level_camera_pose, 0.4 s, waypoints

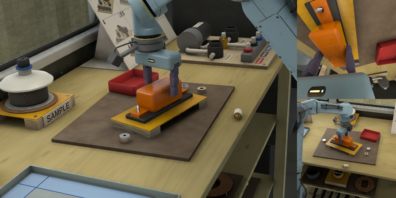R -18 391 1044, 0 100 0, -77 -1 64, 63. Camera 1331, -2 38 93, 100 6 0
R495598511500600500423499564063

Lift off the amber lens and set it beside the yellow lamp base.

R496598511500600500423499564048
